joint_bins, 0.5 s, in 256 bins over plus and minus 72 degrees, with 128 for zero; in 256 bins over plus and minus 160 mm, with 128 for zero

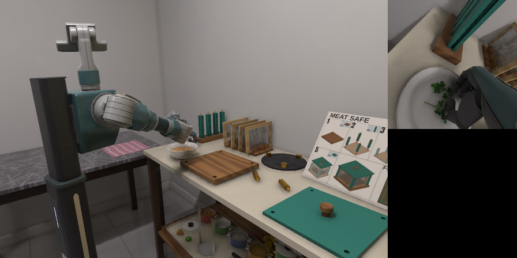R joints 64 0 -71 59 21 -86 81, 672 71 3, 0 0 -100, 90 -44 0, 5, tips 17 33 106, 18 62 108, 6 43 74, -10 40 66, -22 39 60. Torso joints 644. Base. Camera -413 -911 476, 73 64 -24, 64 -76 -5

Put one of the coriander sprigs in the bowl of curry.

128 128 128 129 128 128 128 0 128 131 128 129 122 128 128 128 128 128 128 128 128 128 128 128 128 128 128
